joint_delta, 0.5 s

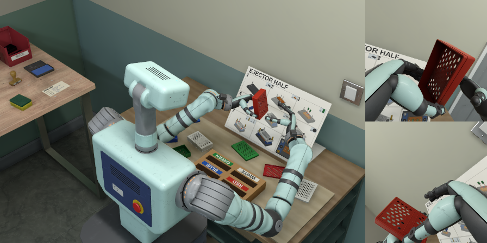R joints 38 19 -6 82 121 -49 33, 578 -71 301, -11 98 18, 99 8 15, 78, tips 13 -7 104, 18 82 106, 3 86 105. L joints 40 13 -14 97 61 -53 71, 573 -10 276, 12 -95 -29, -98 -7 -16, 57, tips 13 -6 105, 18 -75 106, 3 -76 105. Torso joints 332. Base. Camera -638 -813 1353, 55 56 -62, 70 -71 -2

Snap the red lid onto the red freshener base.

R503490493505492509500501t500500500i500503499m500500500 L500501500501500500501485t500481498i500512500m500509499 B500500500
